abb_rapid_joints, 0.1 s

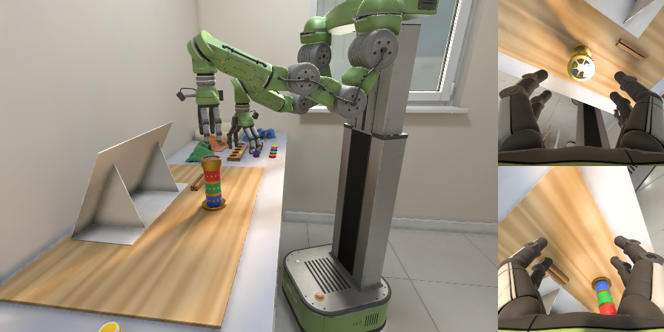R joints -20 -25 88 51 63 -152 -41, 448 -62 950, 0 0 -100, -56 83 0, 101, tips 18 -58 146, 18 58 146, -18 58 147, -18 -57 147. L joints -6 25 78 10 117 151 -144, 601 145 1065, 0 0 -100, 5 -100 0, 100, tips 19 58 147, 18 -58 147, -18 -57 147, -18 58 147. Torso joints 718. Base. Camera 674 992 1260, -22 -91 -34, -97 24 -2
T_ROB_R: MoveAbsJ [-20.3,-24.7,88.2,51.1,63.5,-152.0,-40.5], vmax, fine, tool0;
T_ROB_R: g_MoveTo 100.5;
T_ROB_R: Set_thumb [18.5,-58.4,146.3];
T_ROB_R: Set_index [18.4,58.2,146.3];
T_ROB_R: Set_middle [-18.4,57.6,146.8];
T_ROB_R: Set_ring [-18.4,-57.3,146.7];
T_ROB_L: MoveAbsJ [-5.9,25.5,78.1,10.4,117.3,150.9,-144.0], vmax, fine, tool0;
T_ROB_L: g_MoveTo 100.0;
T_ROB_L: Set_thumb [18.7,58.0,146.7];
T_ROB_L: Set_index [18.4,-58.0,146.9];
T_ROB_L: Set_middle [-18.4,-57.4,146.8];
T_ROB_L: Set_ring [-18.4,58.0,147.0];
Set_torso [718.2];
Set_base [0.0,0.0,0.0];

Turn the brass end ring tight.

Stop;
